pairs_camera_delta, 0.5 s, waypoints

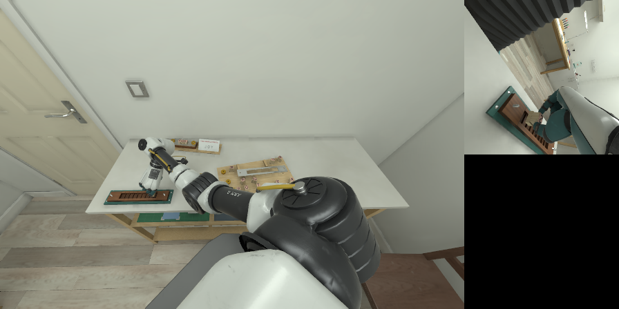R -372 166 718, -49 58 64, 1 75 -67, 8, tips 14 31 124, 15 63 125, 7 45 63, -10 43 56, -22 42 51. Base. Head -46 48. Camera 720, 0 -66 -75

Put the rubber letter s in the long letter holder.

position x=+2 y=+7 z=+9 rotation rx=+0.0 ry=+0.1 rz=+0.0 grip=-8 thumb thumb_x=+2 thumb_y=+10 thumb_z=-3 index index_x=+1 index_y=-10 index_z=-3 ring ring_x=+0 ring_y=+0 ring_z=+0 little little_x=+0 little_y=+0 little_z=+0 | base forward=+0 left=-1 turn_left=+0.0 | head pan=+0.1 tilt=+0.0
